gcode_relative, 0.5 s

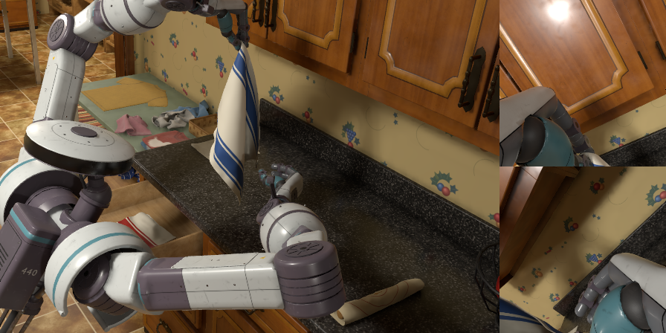R 686 -44 1136, 12 99 -10, 99 -12 1, 22, tips 22 37 153, 30 79 154, 6 79 154. L 651 85 1492, 41 -1 -91, -91 -12 -40, 0, tips 20 -48 154, 30 -64 155, 6 -59 153. Base. Camera -306 -1171 1957, 55 68 -47, 79 -60 6

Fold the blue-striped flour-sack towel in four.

T1 G91 G1 X1.9 Y32.6 Z1.9 A-0.1 B0.0 C1.4 S22.1
